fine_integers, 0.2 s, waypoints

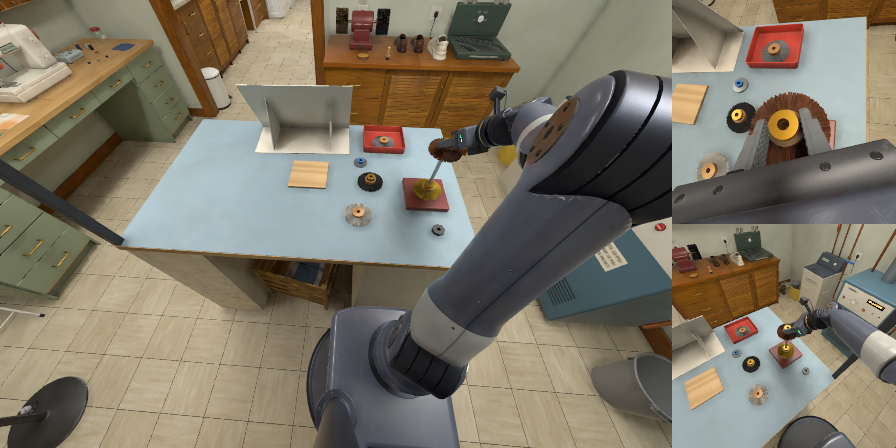R 598 -136 1080, 65 28 -71, 38 -92 -2, 38. Base. Head 4 56. Camera 12 158 1492, 56 4 -83, 7 -100 0
59816,-13602,107951,-27097,-5249,-11186,3759,0,0,0,683,9776

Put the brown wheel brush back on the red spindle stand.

59785,-13607,107494,-27099,-5255,-11188,2778,7,2,0,670,9756
